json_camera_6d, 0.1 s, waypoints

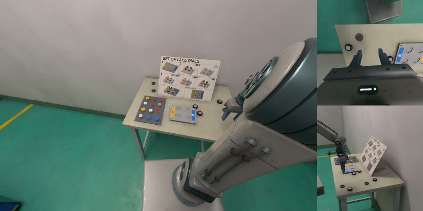R 374 68 557, 0 67 74, -99 -9 8, 50. Base. Camera 582, 0 -67 -74
{"arm": {"position": [0.374, 0.068, 0.557], "rotation": [-0.121, 0.736, -0.666, -0.993, -0.092, 0.079], "gripper": 0.050}, "base": [0.000, 0.000, 0.000]}

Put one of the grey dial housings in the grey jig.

{"arm": {"position": [0.417, 0.135, 0.584], "rotation": [-0.194, 0.728, -0.657, -0.981, -0.139, 0.136], "gripper": 0.050}, "base": [0.000, 0.000, -0.001]}
